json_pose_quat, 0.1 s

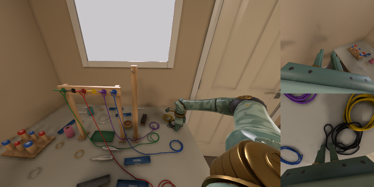R 354 -608 12, 0 -1 -100, 44 -90 1, 15. L 468 555 346, 89 16 -42, 17 -99 -1, 24. Base. Head -42 26. Camera 154 -61 550, 67 -61 -43, -67 -74 0
{"right": {"position": [0.354, -0.608, 0.012], "rotation": [0.007, 0.974, 0.226, -0.003], "gripper": 0.015}, "left": {"position": [0.468, 0.555, 0.346], "rotation": [0.049, -0.839, -0.069, -0.537], "gripper": 0.024}, "base": [0.000, 0.000, 0.000], "head": [-0.740, 0.450]}

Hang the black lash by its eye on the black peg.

{"right": {"position": [0.367, -0.605, 0.011], "rotation": [0.001, 0.992, 0.124, -0.001], "gripper": 0.014}, "left": {"position": [0.470, 0.554, 0.346], "rotation": [0.050, -0.840, -0.069, -0.536]}, "head": [-0.739, 0.450]}
